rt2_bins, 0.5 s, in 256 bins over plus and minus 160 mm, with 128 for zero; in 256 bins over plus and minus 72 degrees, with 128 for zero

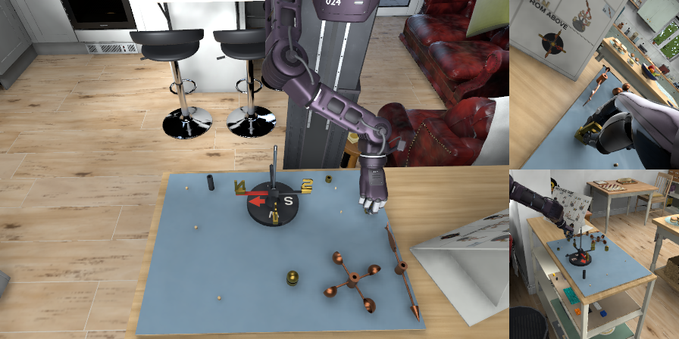R 466 130 38, 0 1 -100, 98 19 0, 0, tips 13 33 104, 20 45 106, 5 48 106, -8 34 54, -18 33 49. Base. Camera 989 -81 721, -66 -12 -74, -16 99 -1

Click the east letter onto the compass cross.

0 125 117 159 128 128 119 255 128 128 128 128 128 128 128 128 128 128 128 126 128 128 126 128 128 128
